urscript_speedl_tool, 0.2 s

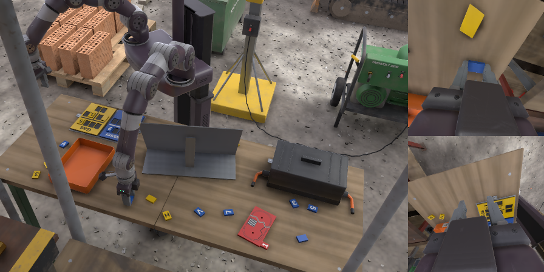R -681 1076 1391, 0 100 1, 36 -1 93, 50. L -240 1252 932, 0 100 1, -18 1 -98, 37. Base. Camera 1270, 3 69 72, 100 -5 0

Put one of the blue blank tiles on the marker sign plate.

speedl(in_tool([0.000, 0.000, 0.000, 0.00, 0.00, 0.00]), a=5) # right
rq_move(120) # right
speedl(in_tool([-0.001, 0.000, -0.015, 0.00, 0.00, 0.00]), a=5) # left
rq_move(185) # left
set_base([0.000, 0.000, 0.00])
